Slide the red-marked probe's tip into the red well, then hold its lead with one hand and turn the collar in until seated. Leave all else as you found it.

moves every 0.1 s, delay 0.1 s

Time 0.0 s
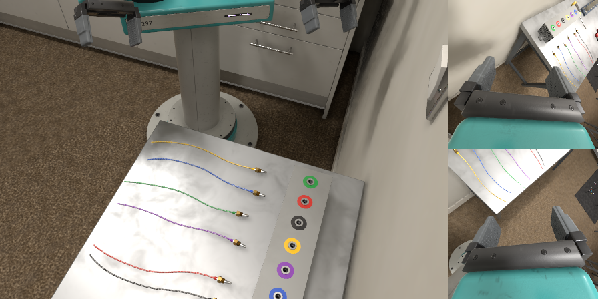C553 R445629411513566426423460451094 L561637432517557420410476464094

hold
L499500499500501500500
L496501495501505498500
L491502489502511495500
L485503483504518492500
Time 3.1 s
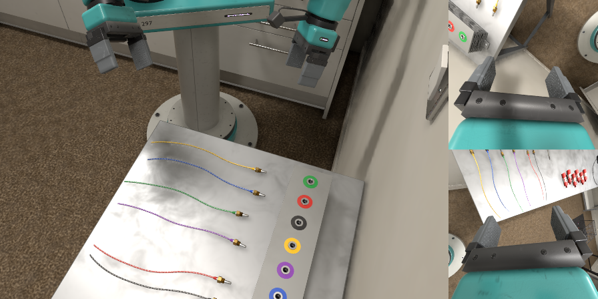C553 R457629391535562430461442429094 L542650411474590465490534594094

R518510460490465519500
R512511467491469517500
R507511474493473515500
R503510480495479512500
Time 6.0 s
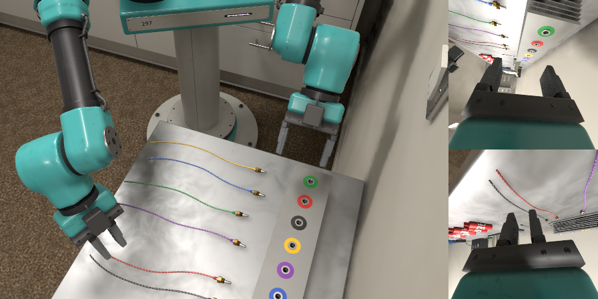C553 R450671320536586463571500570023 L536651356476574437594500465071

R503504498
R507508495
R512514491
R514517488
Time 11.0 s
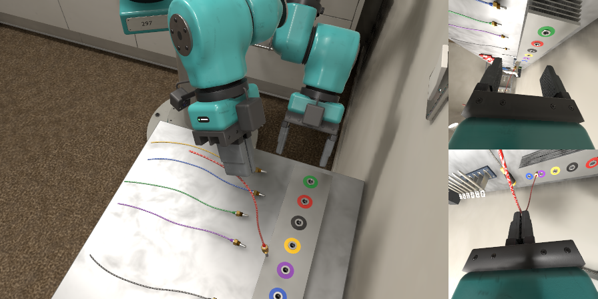C553 R507615326523581447558532575001 L536651356476574437594500465071

R530502539515488502500
R527501536514489503500
R522501530511490503500
R516502522508493502500
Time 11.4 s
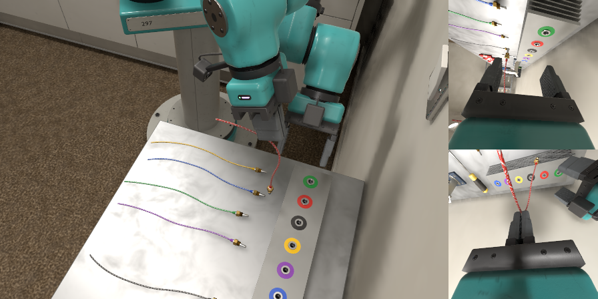C553 R520616344528592472541515590001 L537651356476574437594500465071

R511502515506495501500
R507501508504497501500
R503500504502499501500
hold
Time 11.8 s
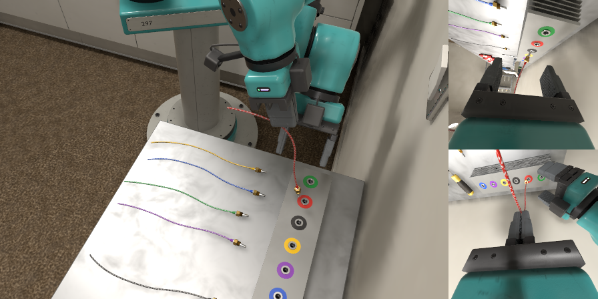C553 R525616349528594480535509593001 L537651356476574437594500465071

hold
hold
hold
hold
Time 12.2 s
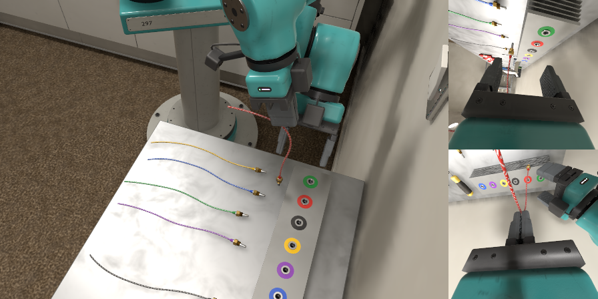C553 R525616350527594481535509593001 L537651356476574437594500465071

hold
hold
hold
hold
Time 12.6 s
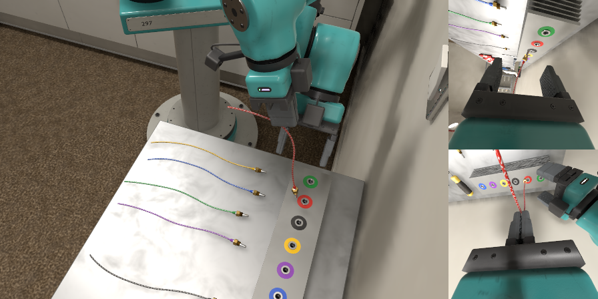C553 R525616350527594481535509593001 L537651356476574437594500465071

hold
hold
hold
hold
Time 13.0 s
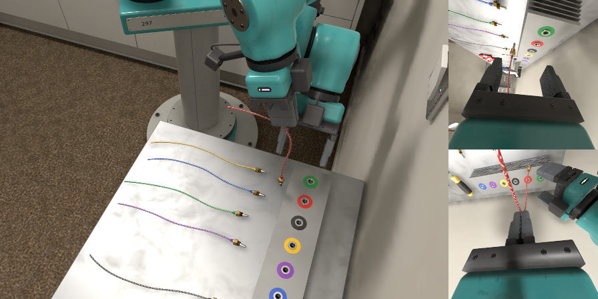C553 R525616350527594481535509593001 L537651356476574437594500465071

hold
hold
hold
hold
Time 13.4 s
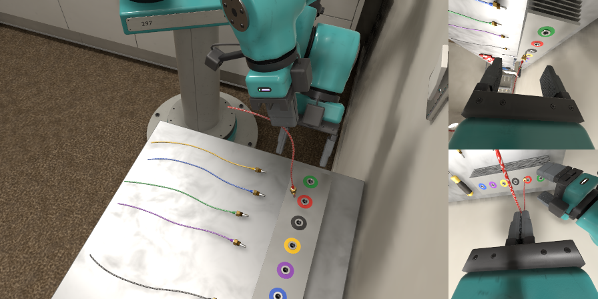C553 R525616350527594481535509593001 L537651356476574437594500465071

hold
hold
hold
hold
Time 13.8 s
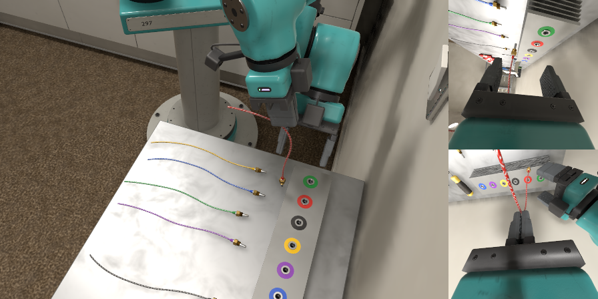C553 R525616350527594481535509593001 L537651356476574437594500465071

hold
hold
hold
hold
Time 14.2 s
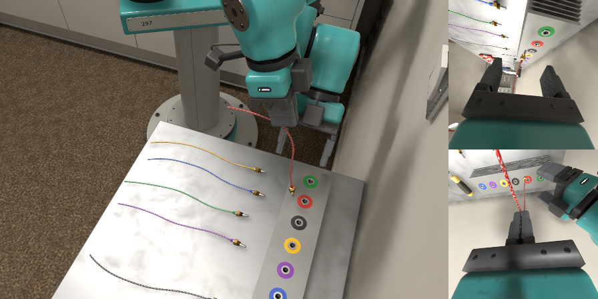C553 R525616350527594481535509593001 L537651356476574437594500465071

hold
hold
hold
hold
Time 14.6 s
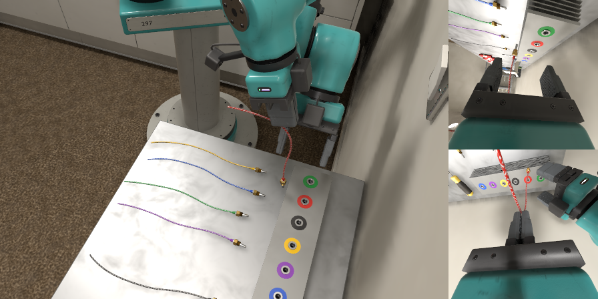C553 R525616350527594481535509593001 L537651356476574437594500465071

hold
hold
hold
hold
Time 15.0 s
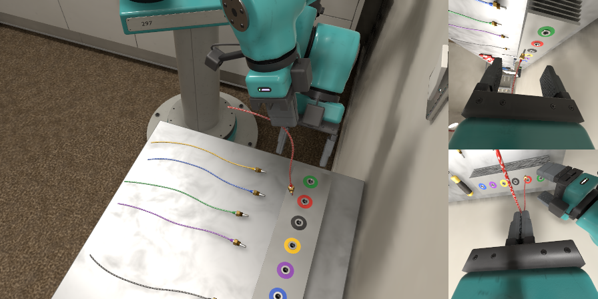C553 R525616350527594481535509593001 L537651356476574437594500465071

hold
hold
hold
hold
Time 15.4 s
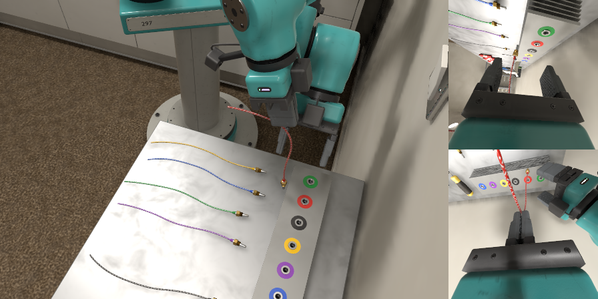C553 R525616350527594481535509593001 L537651356476574437594500465071

hold
hold
hold
hold
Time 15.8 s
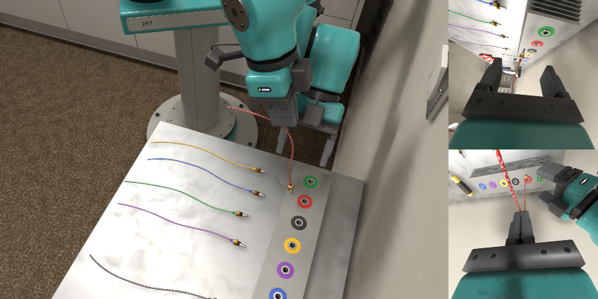C553 R525616350527594481535509593001 L537651356476574437594500465071

hold
hold
hold
hold
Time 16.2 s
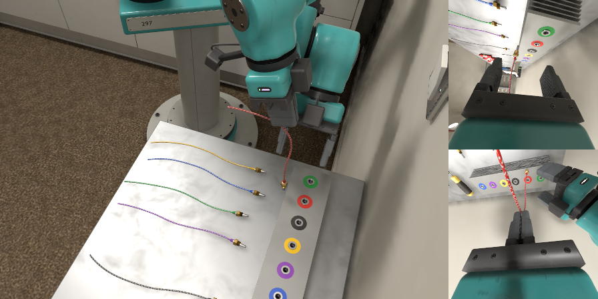C553 R525616350527594481535509593001 L537651356476574437594500465071

hold
hold
hold
hold
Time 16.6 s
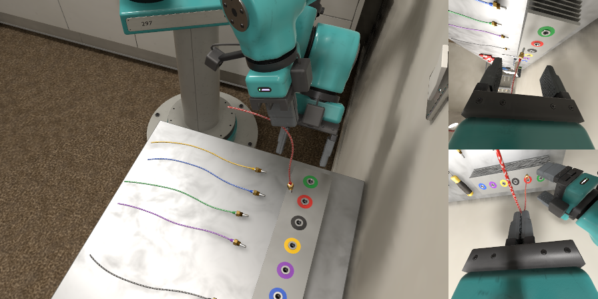C553 R525616350527594481535509593001 L537651356476574437594500465071

hold
hold
hold
hold
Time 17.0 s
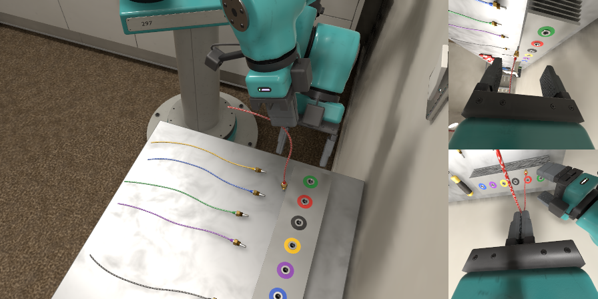C553 R525616350527594481535509593001 L537651356476574437594500465071

hold
hold
hold
hold
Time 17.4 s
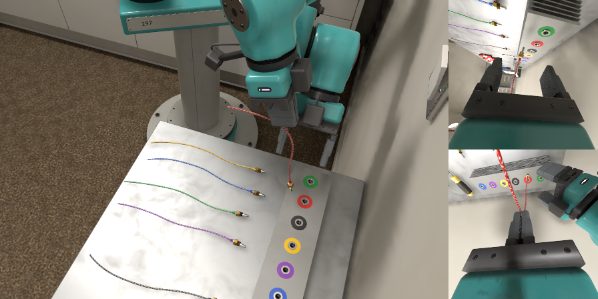C553 R525616350527594481535509593001 L537651356476574437594500465071

hold
hold
hold
hold
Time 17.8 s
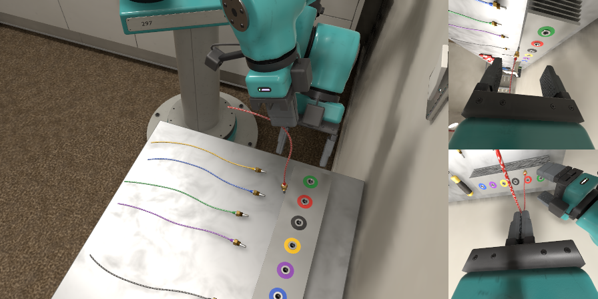C553 R525616350527594481535509593001 L537651356476574437594500465071

hold
hold
hold
hold
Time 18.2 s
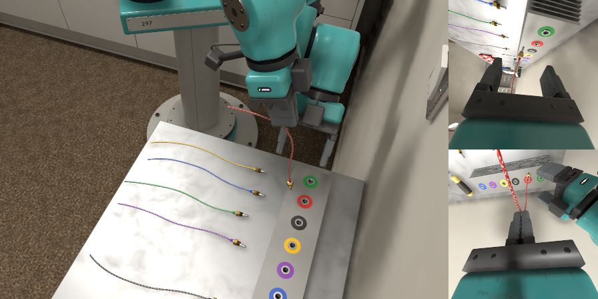C553 R525616350527594481535509593001 L537651356476574437594500465071

hold
hold
hold
hold
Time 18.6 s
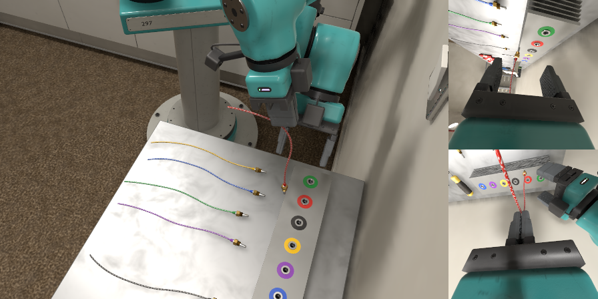C553 R525616350527594481535509593001 L537651356476574437594500465071

hold
hold
hold
L499500499500500500495
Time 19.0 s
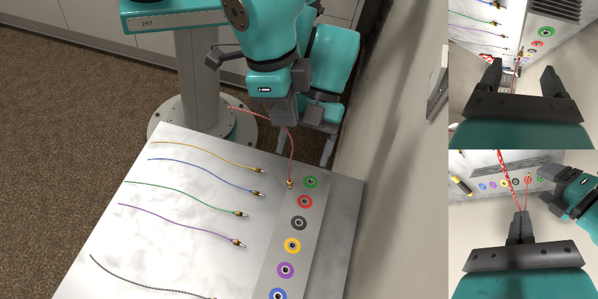C553 R525616350527594481535509593001 L537651356476574437594500465071

L497501495
L494502491500500500486
L490503486
L488502483500500500485
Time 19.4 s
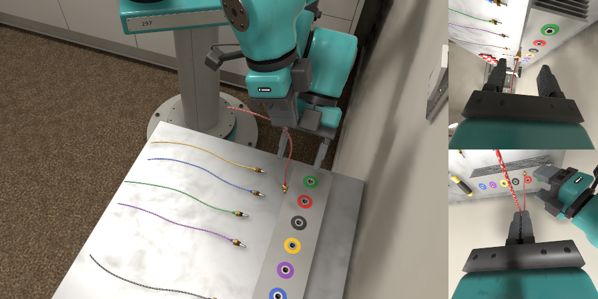C553 R525616350527594481535509593001 L535652353476574437594500465057

L489502484
L492501488500500500480
L495502493
L498501496
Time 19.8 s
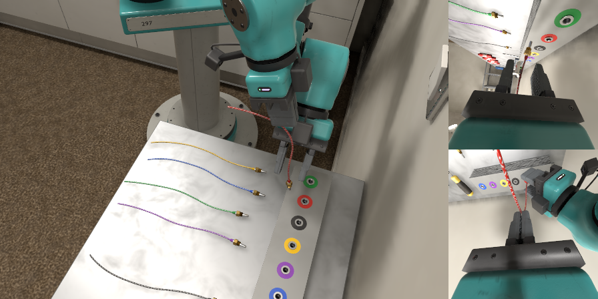C553 R525616350527594481535509593001 L530653348476575438594500465029

hold
hold
L500500500500500500472
hold
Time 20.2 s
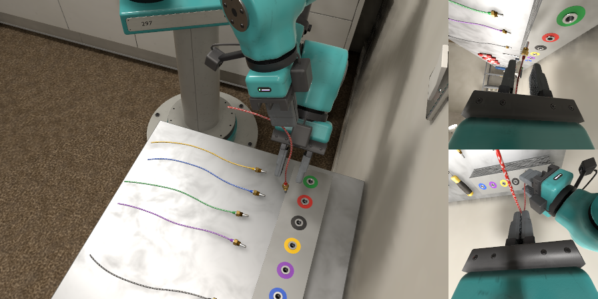C553 R525616350527594481535509593001 L530653347476574438594500465024

hold
hold
hold
hold
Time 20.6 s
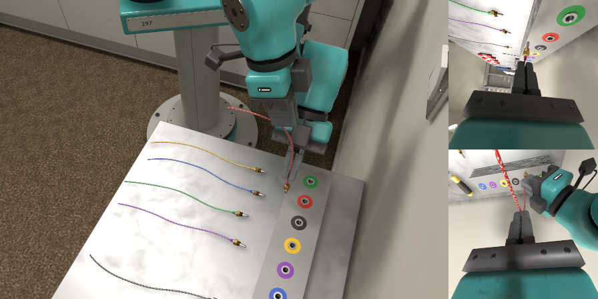C553 R525616350527594481535509593001 L530653347476574438594500465002

hold
hold
R502501500499500498500 L503500499
R505502499498499495500 L507501498
R507502499497499492500 L512502497
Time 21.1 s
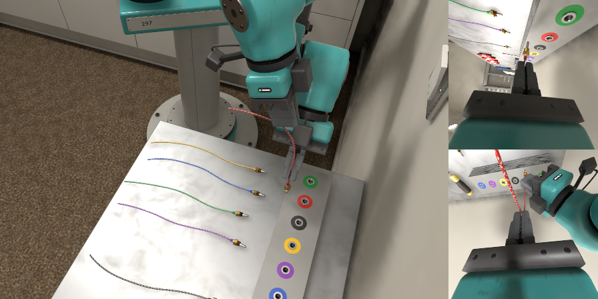C553 R525616350530593480535509593001 L531653346476574438594500465002

R509503498497499489500 L515503496
R510504498496499488500 L517502495
R510505498496499490500 L515503495
R507504499497499493500 L510504497
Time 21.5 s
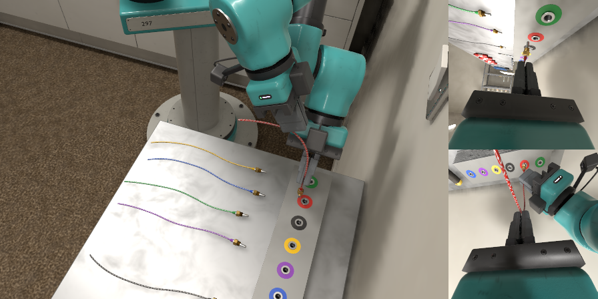C553 R529618349544587475535509593001 L537654345476574438594501465002

R504507499499499496500 L506507499
R501507500 L502507500
R500508500 L501508500
R500508500 L500508500
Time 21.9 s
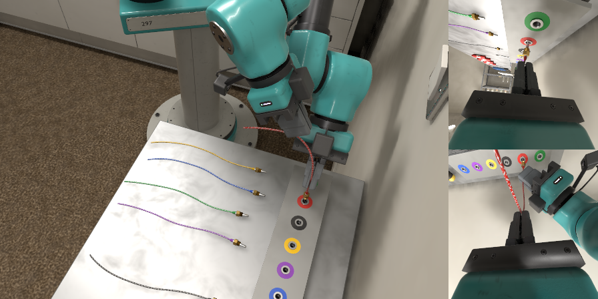C553 R531621348548584474535509593001 L539656344476574438594501465002

R500508500 L500509500
R500506500 L499506500
L500503500
hold
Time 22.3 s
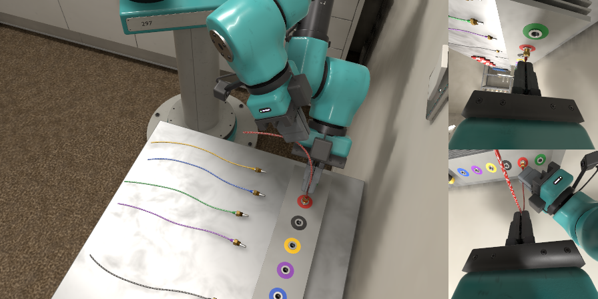C553 R531624348548584474535509593001 L540659344476574437594500465002

R500500500 L500501500500500500500
hold
hold
L499501501500500500513
hold
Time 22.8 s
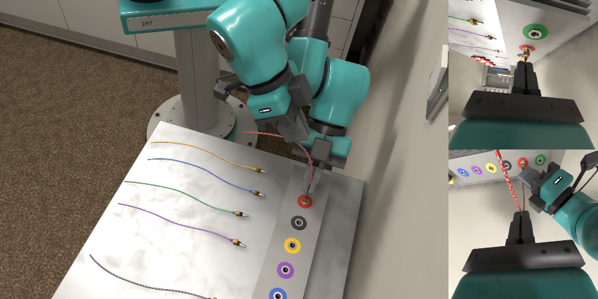C553 R531624348548584474535509593001 L540659344476574437594500465002

hold
hold
L501499500500500500540
L501498501500500500540
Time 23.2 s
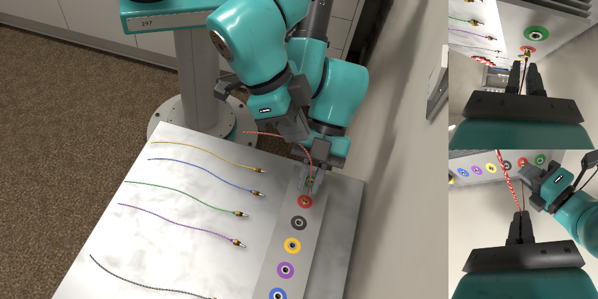C553 R531624348548584474535509593001 L539660344476574437594500465015

R499501500500500499500 L502497505500500500533
R497504501 L503495509
R493510502499500497500 L506491512502497500500
R489518503499500494500 L507487513504493501500
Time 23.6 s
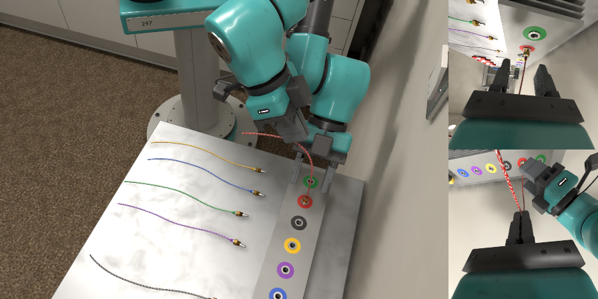C553 R530624348549583474535508593001 L540659346476574437594500465046

R486523504499499493500 L506486511506489503500
R488522504500499494500 L505488506507485504500
R490519503500500495500 L504490502508484504500
R491520503500500495500 L504490501509483504500
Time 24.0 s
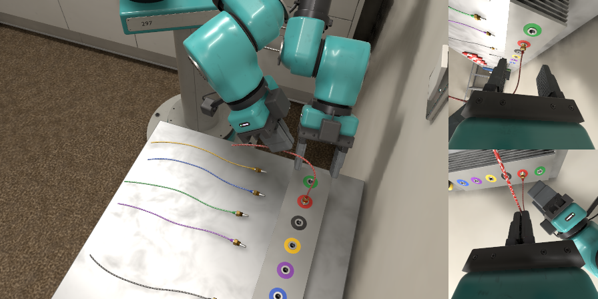C553 R526632350555579474535507593001 L543653351482578440597505477056

R490525503499499493500 L504489498511478505500
R487532504499499491500 L504487493515471507500
R487537504499500491500 L502490488517466508500
R489538503499500491500 L499495485518465508500
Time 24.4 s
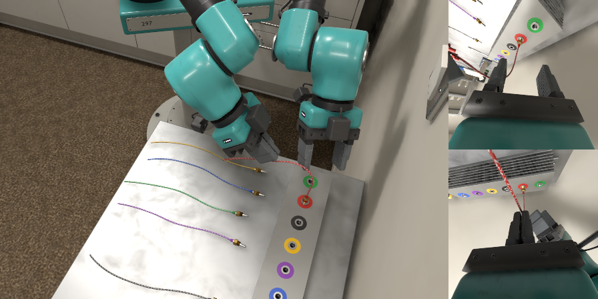C553 R521644351564572473535504594001 L545648350495587451598514515056

R492535502500499491500 L497504485517467508500
R495530502500499492500 L495511488516469507500
R497521501499500494500 L495515492514472506500
R498513501500500497500 L494517496512475506500
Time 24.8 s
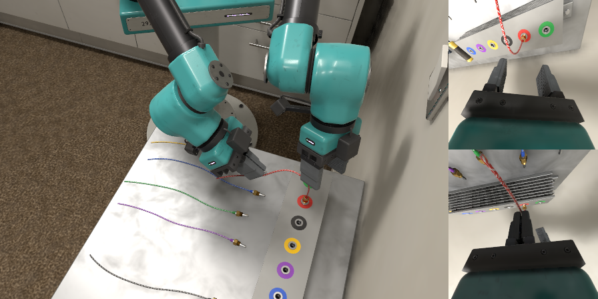C553 R517659352573563472535501594001 L544648344503597475575514564056

R499506501 L495518498511479505500
R500503500500500499500 L494520500508485504500
L495520501504491502500
L496518502502496501500
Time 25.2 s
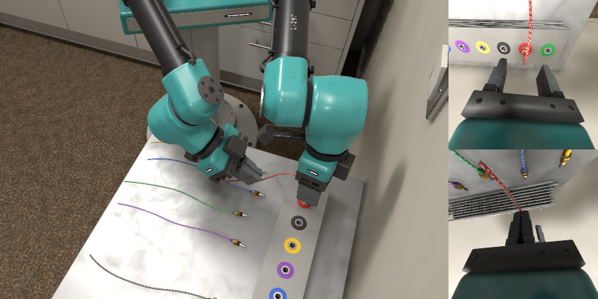C553 R517663352575560472535500594001 L541656343501600491551507586056

L496516502
L498510501
L499505501
L500501500501500500500
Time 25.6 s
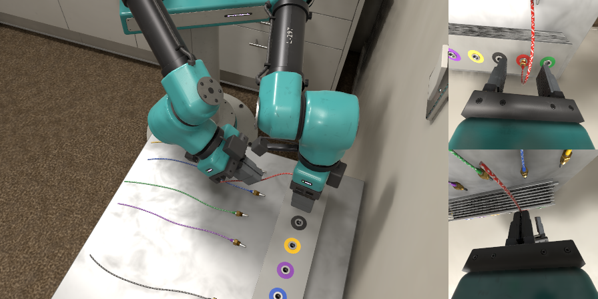C553 R517663352575560472535500594001 L540663344500600493548506588056

L500500500
L500501500500500500500
L500500500
hold
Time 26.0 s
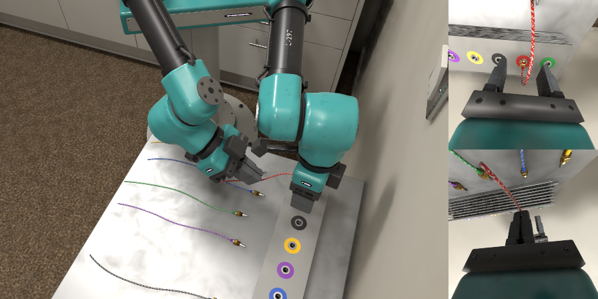C553 R517663352575560472535500594001 L540663344500600494547505588056

L500501500500500500483
L500504499
L500507498500500500471
L500509499501500500500
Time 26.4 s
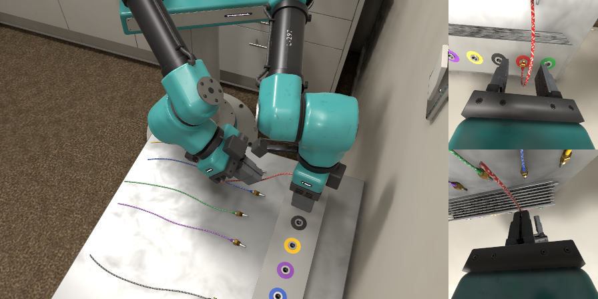C553 R517663352575560472535500594001 L540664343500600494547505588046

L501508499501500500481
L500508500
L500506500
hold
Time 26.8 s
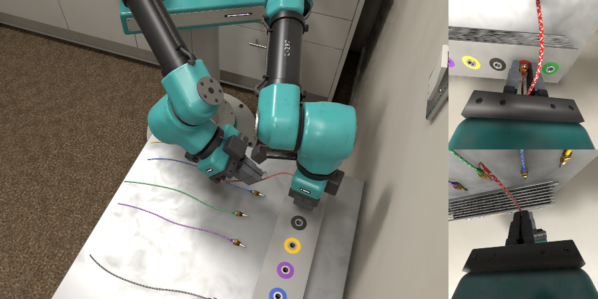C553 R517663352575560472535500594001 L540667343500600495548504588018

hold
L500500500500500500482
L500500500
hold
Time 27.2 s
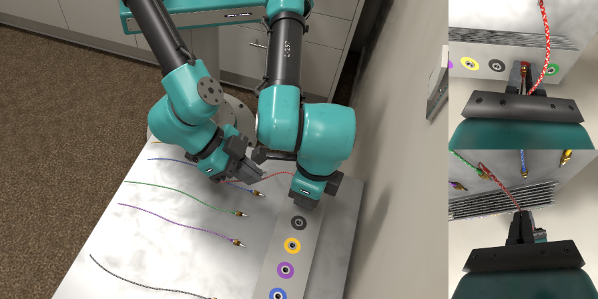C553 R517663352575560472535500594001 L540668343500600495547504588012

hold
hold
L500500499500514499500
L500500499500535498500
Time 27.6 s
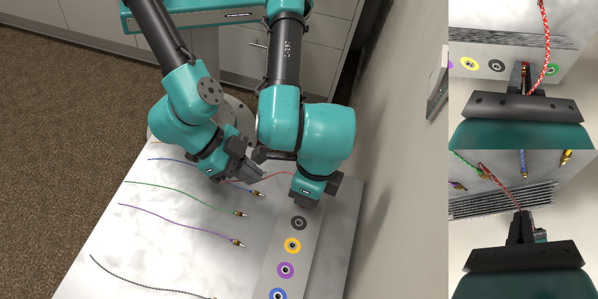C553 R517663352575560472535500594001 L540668343500600495550504587011

L500500499500548498500
L500500499500552497500
L500500500499553497500
L500500500499553497500
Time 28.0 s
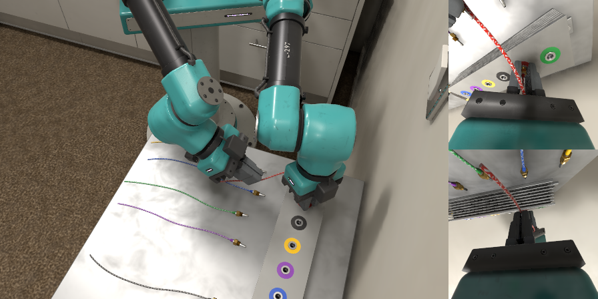C553 R517663352575560472535500594001 L540668343500600495594501535011

L500500500500553497500
L500500500501552497500
R499500500 L500500500500539498500
L500500500500517499500
